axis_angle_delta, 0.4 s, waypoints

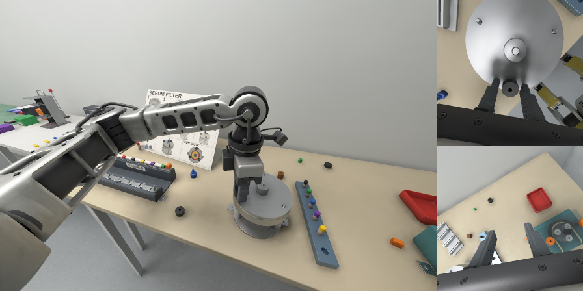R 461 -312 315, 56 -12 -82, -29 -96 -5, 50. L 380 59 122, 0 0 -100, -91 -40 0, 36. Base. Head 19 32. Camera 125 29 405, 81 27 -52, 32 -95 0

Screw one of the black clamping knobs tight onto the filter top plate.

right position: 0.0 0.0 0.0; rotation: -0.81 -0.30 -0.50 0.3
left rotation: 0.00 0.00 1.00 22.1
base: 0.0 0.0 0.0
